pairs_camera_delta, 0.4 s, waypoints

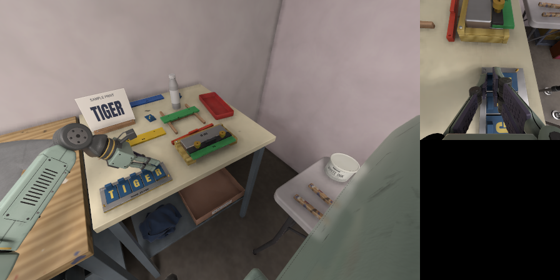R -210 83 622, 58 36 73, 54 51 -67, 9. Camera 516, 0 -75 -66

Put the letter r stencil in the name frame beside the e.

position x=+2 y=+3 z=+2 rotation rx=+0.1 ry=-3.5 rz=+4.0 grip=+13
